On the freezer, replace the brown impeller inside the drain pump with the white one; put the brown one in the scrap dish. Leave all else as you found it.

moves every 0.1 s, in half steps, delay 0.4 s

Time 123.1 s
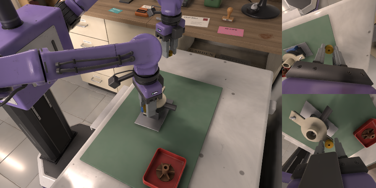C545 R498628354500600500551500414036e421562321 L519619415500600500582500558027e470561483

R500500500500368500500
R500500500500368500500
R500500500500370500500
R500500500502370499500
R498500501502370499500e497498499
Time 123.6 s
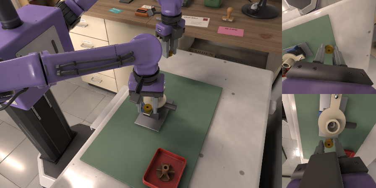C545 R498628354500600500600500499036e422564320 L519619415500600500582500558027e470561483

R498500501500368500500
R500498500500368500500
R500498500500370500500
R500500500500370500500
R500500500500370500500
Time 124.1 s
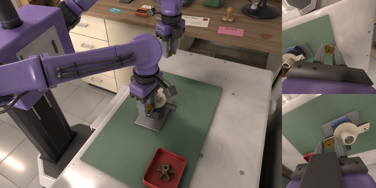C545 R498628354500600500552500585036e422565319 L519619415500600500582500558027e470561483

R500500500500368500500
R499498498500368500500
R497500499500368500500
R498500501500370500500
R500500500501370502500
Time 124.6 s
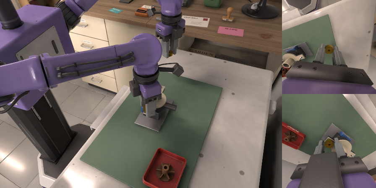C545 R498628354500600500454500589036e422565319 L519619415500600500582500558027e470561483

R500498500501370502500
R500498500500370500500
R500500500502368499500
R500500500500368500500
R500500500500368500500
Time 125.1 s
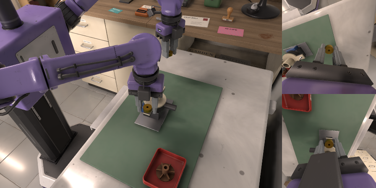C545 R497628354500600500400500506036e422566318 L519619415500600500582500558027e470561483

R498500501500394500500
R498500501500438500500
hold
hold
R500498500500500500464
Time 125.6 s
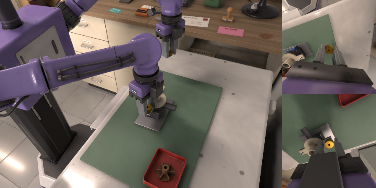C545 R498628354500600500443500418036e422567318 L519619415500600500582500558027e470561483

hold
hold
hold
R500500500500524500500
R500500500500568500500
